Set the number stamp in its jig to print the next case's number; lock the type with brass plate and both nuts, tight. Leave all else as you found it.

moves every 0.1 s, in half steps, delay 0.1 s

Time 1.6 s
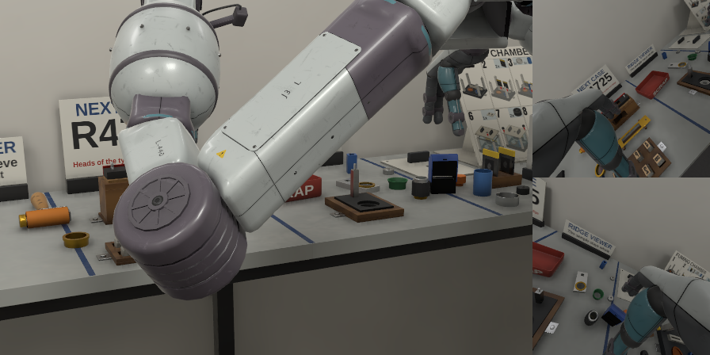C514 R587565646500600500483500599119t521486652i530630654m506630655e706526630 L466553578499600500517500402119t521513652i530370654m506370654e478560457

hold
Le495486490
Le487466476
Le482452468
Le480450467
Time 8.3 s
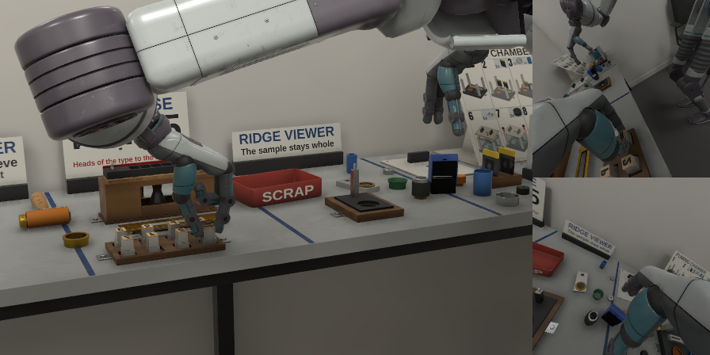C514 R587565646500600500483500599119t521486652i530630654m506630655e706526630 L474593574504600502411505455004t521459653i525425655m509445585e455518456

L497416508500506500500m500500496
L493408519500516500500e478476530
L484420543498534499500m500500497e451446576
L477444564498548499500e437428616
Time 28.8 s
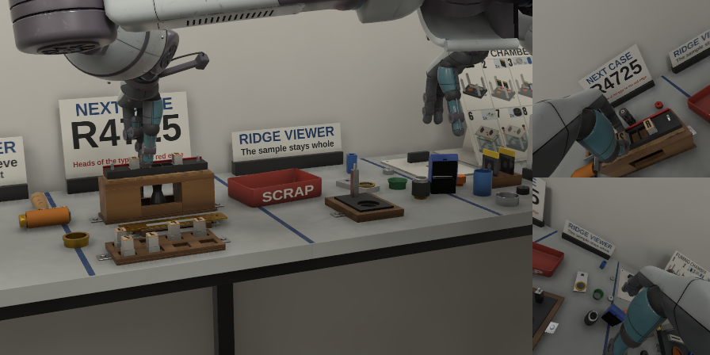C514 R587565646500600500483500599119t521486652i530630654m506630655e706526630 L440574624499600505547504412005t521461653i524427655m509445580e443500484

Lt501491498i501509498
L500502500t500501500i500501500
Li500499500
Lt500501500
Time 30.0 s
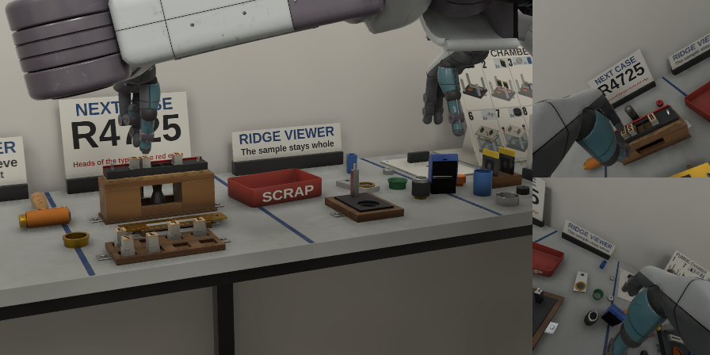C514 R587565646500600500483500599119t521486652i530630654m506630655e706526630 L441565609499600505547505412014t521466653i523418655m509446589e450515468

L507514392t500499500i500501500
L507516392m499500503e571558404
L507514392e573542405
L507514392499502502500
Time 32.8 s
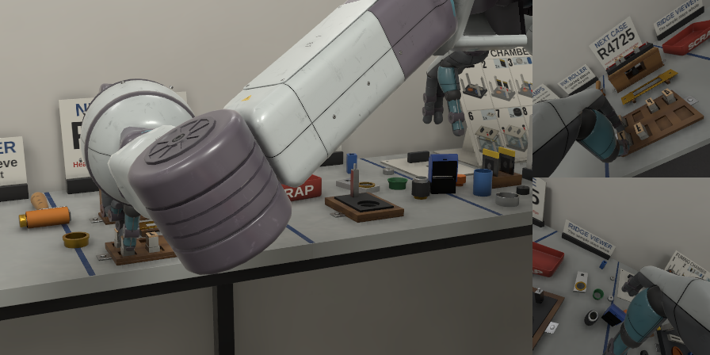C514 R587565646500600500483500599119t521486652i530630654m506630655e706526630 L442593560498600504545505411004t521460653i524425655m509446590e489540425

Lt502483495i503517494m500500496
Lm500500496
L500488500m500500496
L500466500
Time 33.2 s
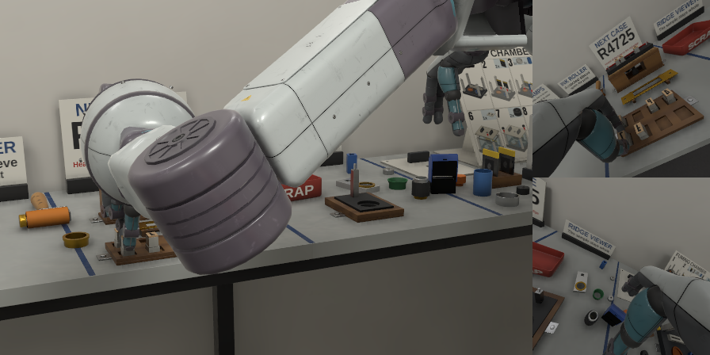C514 R587565646500600500483500599119t521486652i530630654m506630655e706526630 L442593560498600504545505411004t521460653i524425654m509446585e489540425

L501440504m500500496
L500420511
L501414528m500500496
L500424553e439470540
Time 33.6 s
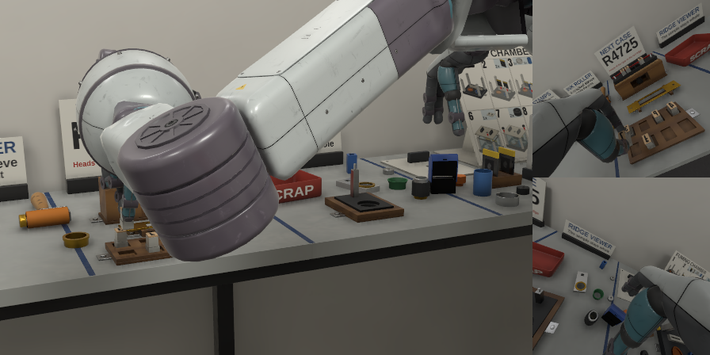C514 R587565646500600500483500599119t521486652i530630654m506630655e706526630 L442577563498600505545505411004t521460653i524425654m509446581e484537427

L500442577m500499498e426472558
L501460592500502500500
L501474596
L503480599
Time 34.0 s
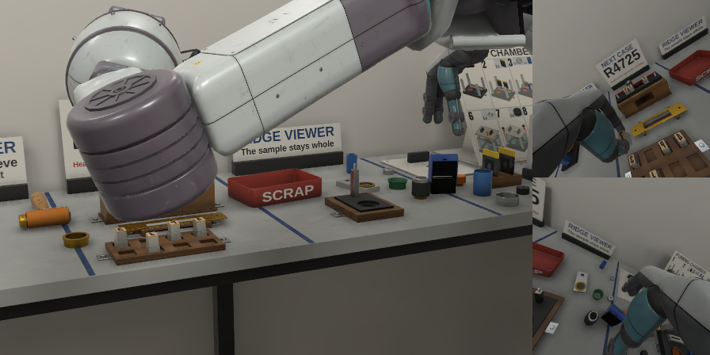C514 R587565646500600500483500599119t521486652i530630654m506630655e706526630 L443567581498600504545505411004t521460653i524425654m509445579e469531442

L505478599e427460584
L503478599e430446583
L503480597502500501500
L503480599
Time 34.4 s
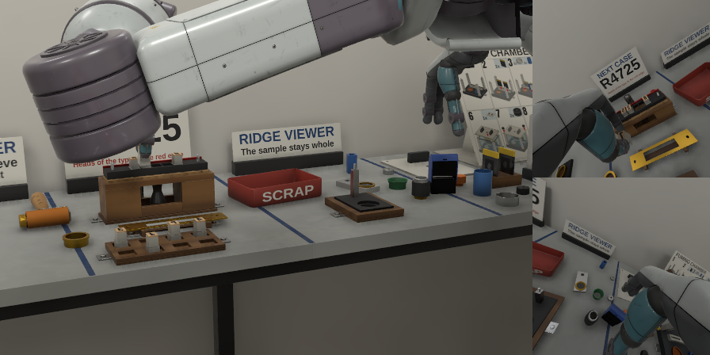C514 R587565646500600500483500599119t521486652i530630654m506630655e706526630 L444563602498600504545504411004t521460653i524425654m509445579e454520461

L503482597
L503484592
L503498575
L501518551
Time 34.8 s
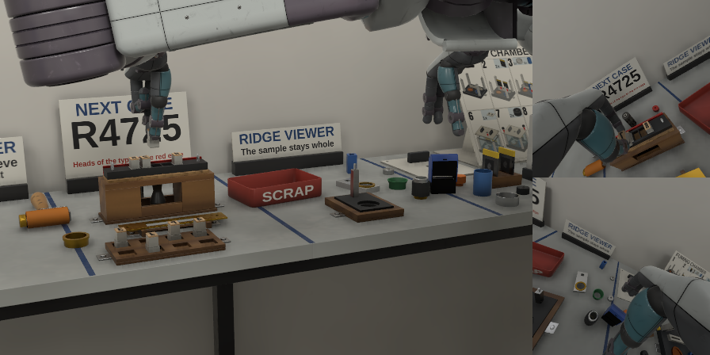C514 R587565646500600500483500599119t521486652i530630654m506630655e706526630 L446560622498600504545505411004t521460653i524425654m509445579e444504481

L501534528
L500542511
L500536500
hold
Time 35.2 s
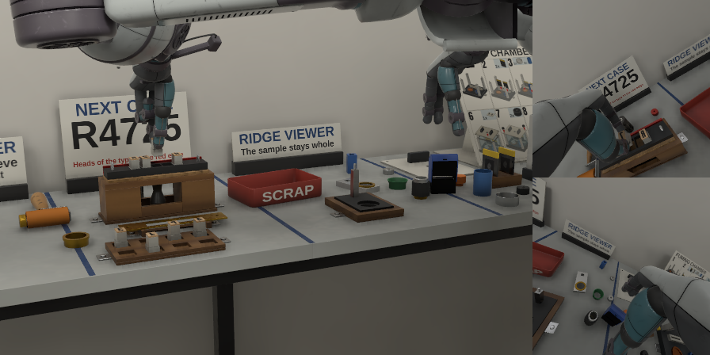C514 R587565646500600500483500599119t521486652i530630654m506630655e706526630 L446568626498600505545505411004t521460653i524425654m509445579e443498486

L500502500
L502498501502500501500
hold
L500500500
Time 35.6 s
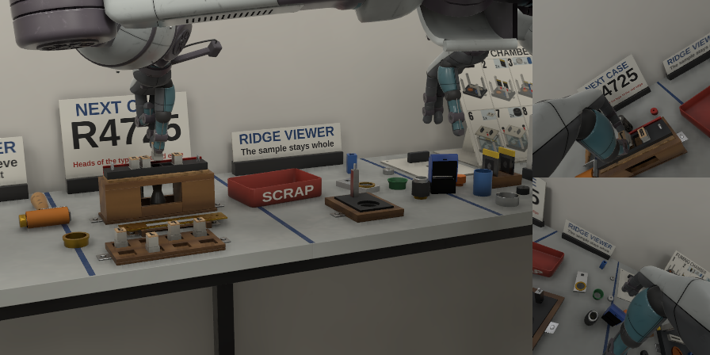C514 R587565646500600500483500599119t521486652i530630654m506630655e706526630 L446568626498600505545506411004t521460653i524425654m509445579e443499485

L498504499500498500500
L499510497499494497500t503482495i502516495
L499512497497492497500
L498508499
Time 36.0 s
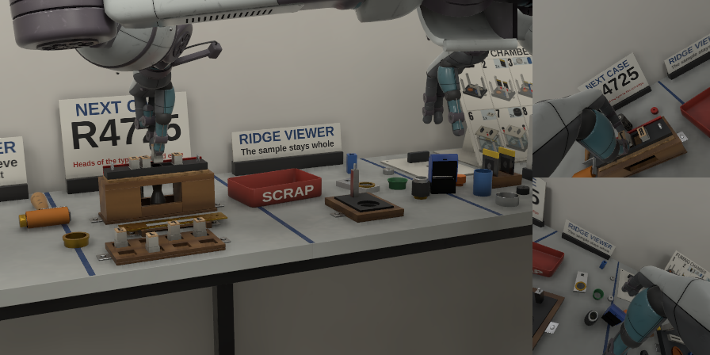C514 R587565646500600500483500599119t521486652i530630654m506630655e706526630 L446569626499600505547505412004t521459653i524425655m509445579e443499486

L497506501
L496506501
L497508501
L500510500
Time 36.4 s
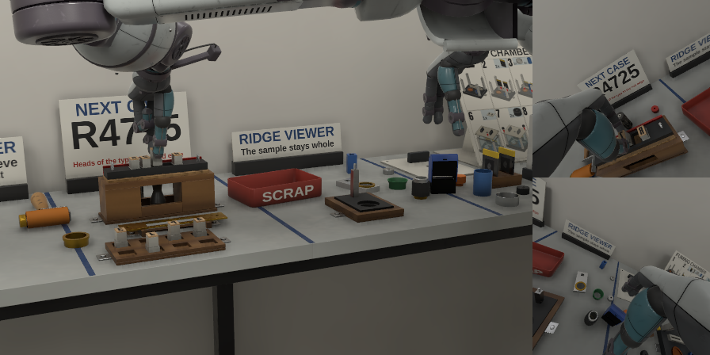C514 R587565646500600500483500599119t521486652i530630654m506630655e706526630 L445571626499600504548504412004t522459653i524424655m509445579e442497487

L500512500
L500514500
L500512500
hold
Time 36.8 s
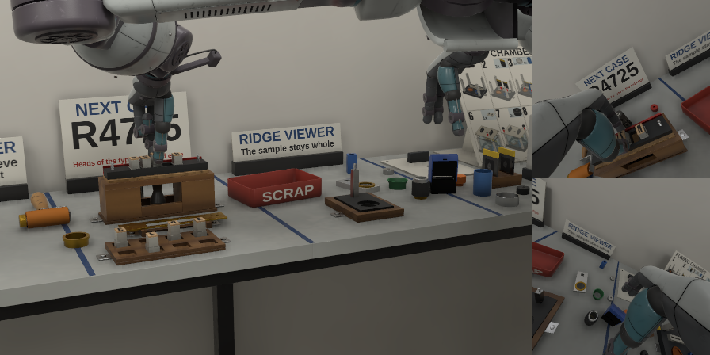C514 R587565646500600500483500599119t521486652i530630654m506630655e706526630 L445574626499600504548504412004t521459653i524425655m509445579e442497488

hold
L500500500
hold
Lt501492498i501509498
L500502500t500501500i500501500
Li500499500
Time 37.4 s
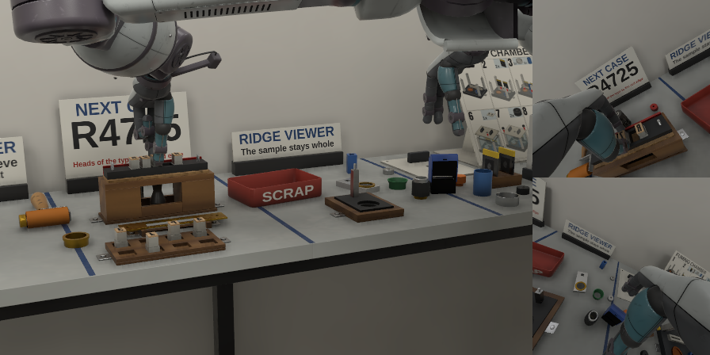C514 R587565646500600500483500599119t521486652i530630654m506630655e706526630 L445574626499600504548504412005t521459653i524424655m509445579e442497488

hold
Lt500500499i500499500
Li500498500
L500488500t500504500i499495500
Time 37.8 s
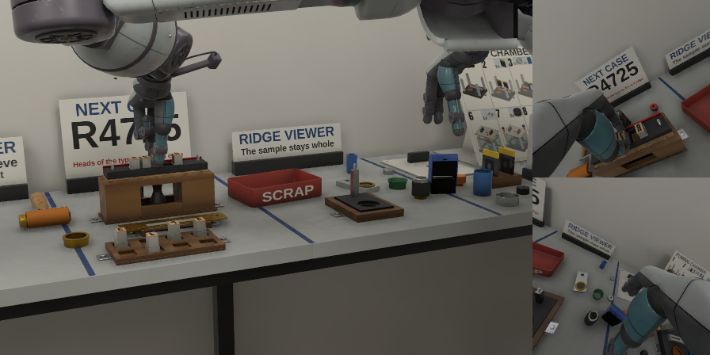C514 R587565646500600500483500599119t521486652i530630654m506630655e706526630 L445574626499600504548504412007t521462653i524423655m509445579e442497488

L501466498i499494499
L511454481i499497499m500500502e508524471
L530462451i500499500m500501506e519552441
L545480427500502500500m500500507e530574422
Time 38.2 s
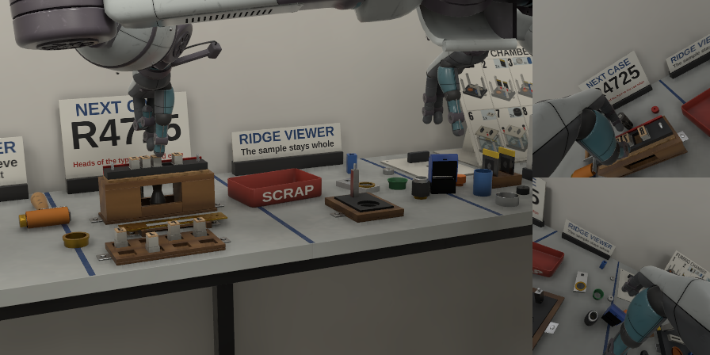C514 R587565646500600500483500599119t521486652i530630654m506630655e706526630 L447567623499600504548504412013t521465653i523418654m509445580e444503481

L552500415m500500505
L555512411500504500500i500501500m500502505
L555518413m500502505
L555522413498502499500m500500506e556554416
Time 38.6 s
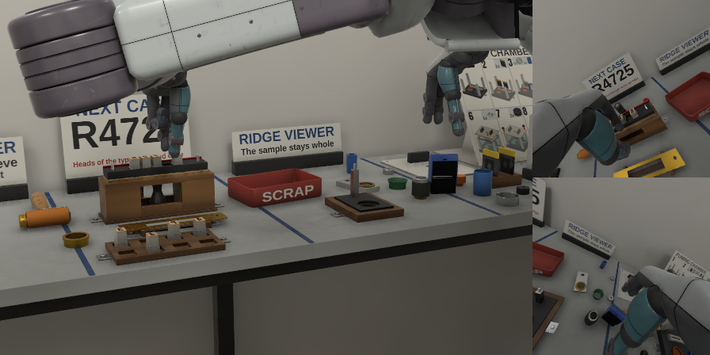C514 R587565646500600500483500599119t521486652i530630654m506630655e706526630 L457567604499600505546505412012t521465653i523418655m509446588e454521461

L555524413497502501500
L549538424498504499500
L536564441
L521572465
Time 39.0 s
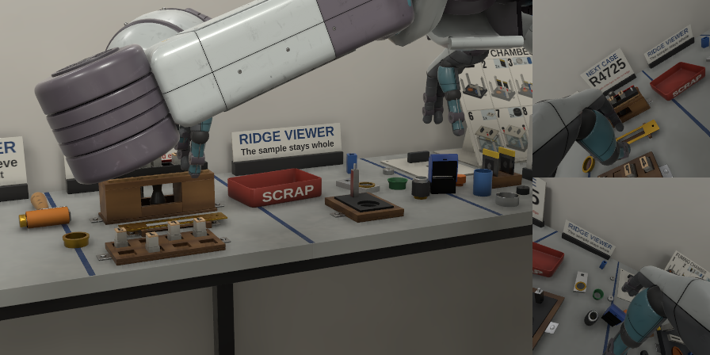C514 R587565646500600500483500599119t521486652i530630654m506630655e706526630 L467574587498600505545505411013t521465653i523419655m509446592e466530445

L509564486e516512485
L503544497e504502495
hold
L500504500
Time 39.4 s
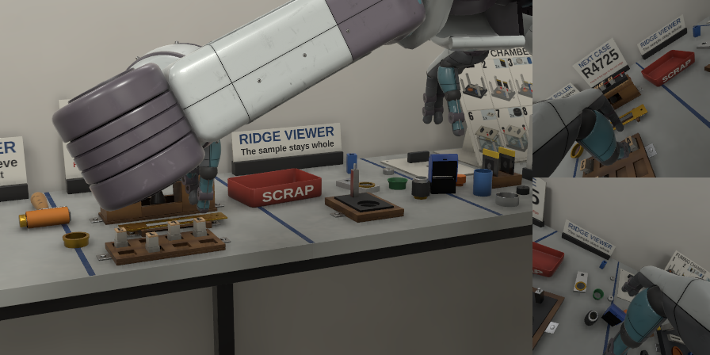C514 R587565646500600500483500599119t521486652i530630654m506630655e706526630 L469586584499600504545504411013t521465653i523419655m509446592e468531442

hold
L500500500
L499508502
L499524502
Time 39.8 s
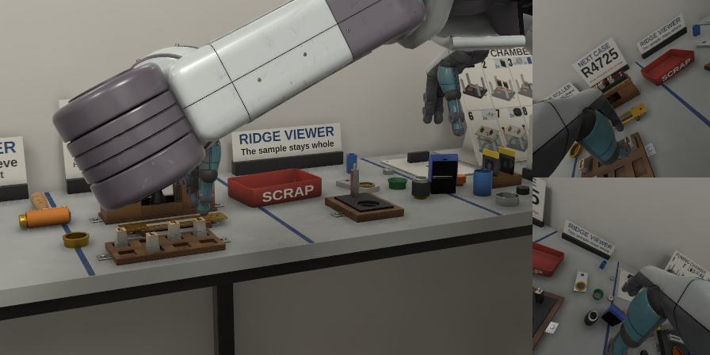C514 R587565646500600500483500599119t521486652i530630654m506630655e706526630 L469586584499600504545504411013t521465653i523419655m509446592e468531443

L499532502
L499532502
L499524502t500497500i500503500
L500512500t500495500i500505500
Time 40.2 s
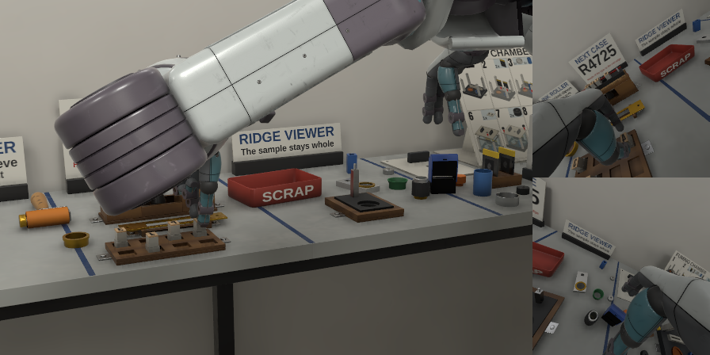C514 R587565646500600500483500599119t521486652i530630654m506630655e706526630 L469593584499600504545504411013t521465653i523419655m509446592e469533443

L500504500
Lt500496500i500505500
Lt500499500i500501500
Lt501495498i501506498m500500499
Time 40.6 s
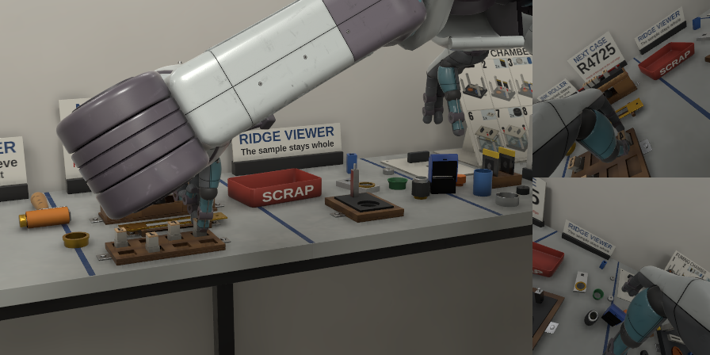C514 R587565646500600500483500599119t521486652i530630654m506630655e706526630 L469594584499600504545504411006t521461653i523423655m509446592e469534443

Lt501488496i502512496m500500496
Lt502483494i503517494
Lm500500496
Lt502484496m500500496
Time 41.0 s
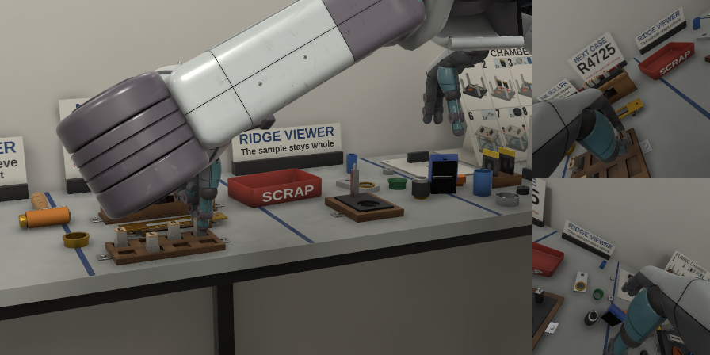C514 R587565646500600500483500599119t521486652i530630654m506630655e706526630 L469594584499600504545504411004t521459652i524425654m509446588e469534443

Lt502485496m500500496
L500486500m500500496
L500462500m500500496
L497436503e488480504
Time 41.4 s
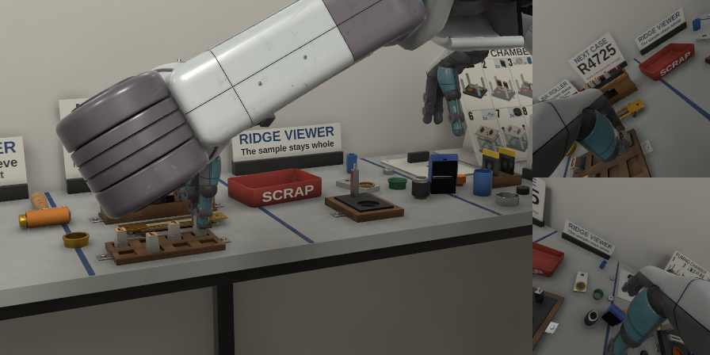C514 R587565646500600500483500599119t521486652i530630654m506630655e706526630 L469590584499600504545504411004t521459653i524425654m509445583e469533443

L493416512m500500496e478476513
L485412529e464472534
L477420551e449466558
L465436573499500502500m500499498e439458576
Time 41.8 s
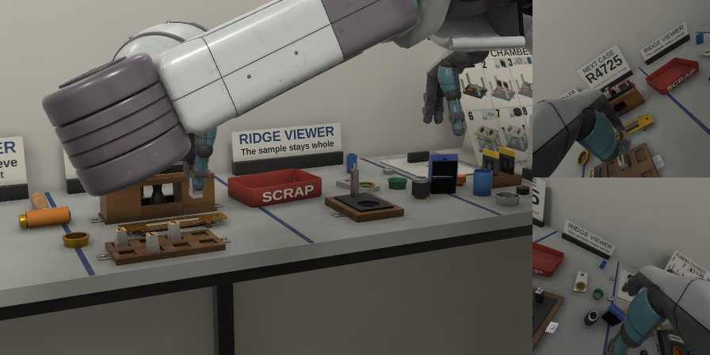C514 R587565646500600500483500599119t521486652i530630654m506630655e706526630 L467574588499600504545504411004t521459653i524425654m509445580e465529446

L459454585e437450588
L457468591502500501500e440440589
L457472591e447432589
L457472589e452424585
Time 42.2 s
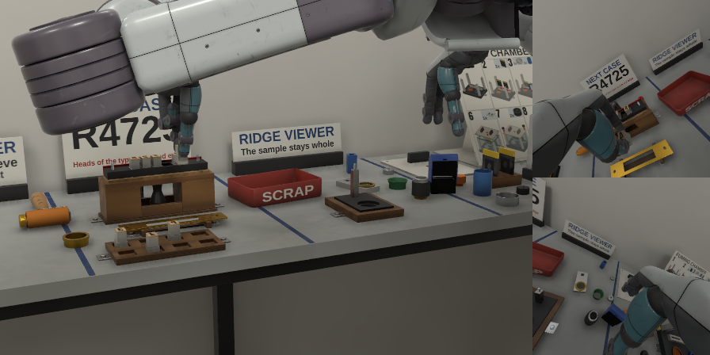C514 R587565646500600500483500599119t521486652i530630654m506630655e706526630 L458564609498600504544505411004t521459653i524425654m509444578e449514469

L458472587
L465488574
L474512554
L484532533
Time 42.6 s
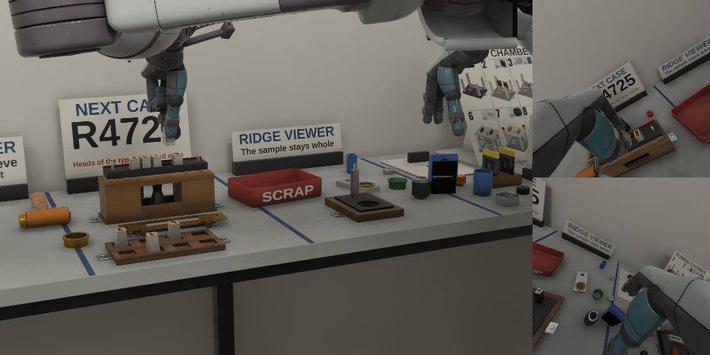C514 R587566646500600500483500599119t521486652i530630654m506630655e706526630 L451561626498600504544505411004t521459653i524425654m509444578e443498486

L493542512
L497536501
L501518498
hold
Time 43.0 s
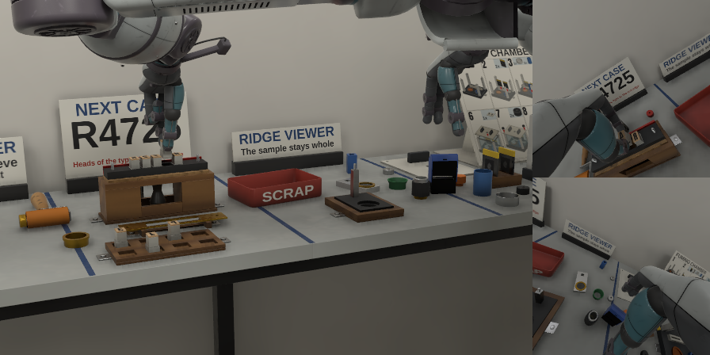C514 R587565646500600500483500599119t521486652i530630654m506630655e706526630 L450568628498600505544505411004t521459653i524425654m509444578e442495489

hold
hold
L502506501500498500500
L503512499498494499500
L503512499
